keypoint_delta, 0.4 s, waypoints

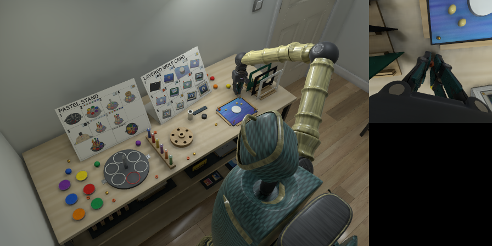R 334 1229 1331, 0 100 -1, -97 0 -23, 10. Base. Camera 1257, 0 76 65, 100 0 0

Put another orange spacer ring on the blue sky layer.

R512462454495500499504500501 B500500500
